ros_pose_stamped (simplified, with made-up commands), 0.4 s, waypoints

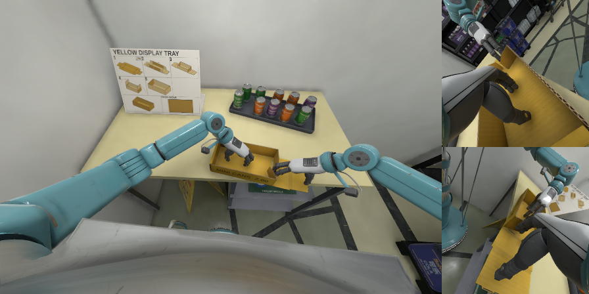R 364 -234 888, 0 2 -100, 23 97 2, 96, tips 15 -12 123, 22 105 124, 4 107 125. L 427 -31 867, 1 -1 -100, 17 99 -1, 59, tips 16 -8 124, 21 -82 125, 4 -82 125. Base. Camera 116 8 1419, 56 6 -82, 10 -99 0
right_pose: {position: {x: 0.3638, y: -0.2340, z: 0.8881}, orientation: {x: -0.117, y: -0.993, z: -0.010, w: 0.000}}
right_gripper: {position: 0.0960}
right_thumb: {thumb_x: 0.0154, thumb_y: -0.0117, thumb_z: 0.1226}
right_index: {index_x: 0.0216, index_y: 0.1053, index_z: 0.1242}
right_middle: {middle_x: 0.0041, middle_y: 0.1066, middle_z: 0.1254}
left_pose: {position: {x: 0.4268, y: -0.0306, z: 0.8668}, orientation: {x: 0.084, y: 0.996, z: -0.005, w: 0.003}}
left_gripper: {position: 0.0591}
left_thumb: {thumb_x: 0.0162, thumb_y: -0.0079, thumb_z: 0.1238}
left_index: {index_x: 0.0207, index_y: -0.0820, index_z: 0.1249}
left_middle: {middle_x: 0.0038, middle_y: -0.0820, middle_z: 0.1249}
base: {forward: 0.0000, left: 0.0000, turn_left: 0.000}

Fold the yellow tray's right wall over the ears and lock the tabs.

right_pose: {position: {x: 0.3368, y: -0.2971, z: 0.8723}, orientation: {x: -0.129, y: -0.984, z: -0.120, w: -0.016}}
right_thumb: {thumb_x: 0.0152, thumb_y: -0.0120, thumb_z: 0.1226}
right_index: {index_x: 0.0216, index_y: 0.1063, index_z: 0.1243}
right_middle: {middle_x: 0.0040, middle_y: 0.1063, middle_z: 0.1253}
left_pose: {position: {x: 0.4253, y: -0.0283, z: 0.8561}, orientation: {x: 0.085, y: 0.996, z: -0.008, w: -0.001}}
left_gripper: {position: 0.0560}
left_thumb: {thumb_x: 0.0152, thumb_y: -0.0113, thumb_z: 0.1240}
left_index: {index_x: 0.0210, index_y: -0.0821, index_z: 0.1251}
left_middle: {middle_x: 0.0039, middle_y: -0.0829, middle_z: 0.1256}
base: {forward: 0.0000, left: -0.0001, turn_left: 0.000}
